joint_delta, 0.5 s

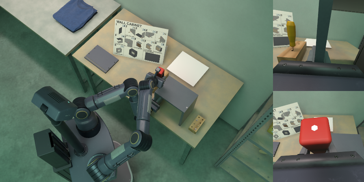R joints -19 55 46 67 106 -47 36, 589 205 412, 59 48 -65, 63 -78 0, 42. L joints -6 78 -2 99 34 -97 163, 599 209 125, 86 51 2, 51 -86 0, 16. Torso joints 571. Base. Camera 220 -580 1924, 11 44 -89, 94 -33 -4

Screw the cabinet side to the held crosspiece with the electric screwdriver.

R498505488506490505522490 L500497503501504505496484 B500500500
